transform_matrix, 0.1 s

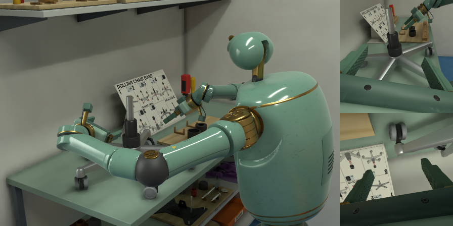R 566 -188 163, 78 5 -63, -5 100 2, 88. L 561 295 278, 14 -98 -16, -94 -8 -34, 100. Base. Camera -261 1361 750, 45 -84 -31, -88 -47 -2
right matrix: -0.628 -0.053 0.776 0.566 -0.022 0.998 0.051 -0.188 -0.778 0.015 -0.628 0.163; gripper: 0.088
left matrix: -0.320 -0.937 0.142 0.561 -0.202 -0.079 -0.976 0.295 0.926 -0.341 -0.164 0.278; gripper: 0.100
base: 0.000 0.000 0.000

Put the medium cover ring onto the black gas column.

right matrix: -0.626 0.120 0.771 0.551 0.081 0.993 -0.090 -0.222 -0.776 0.006 -0.631 0.151
left matrix: -0.320 -0.937 0.142 0.561 -0.202 -0.079 -0.976 0.295 0.926 -0.341 -0.165 0.278
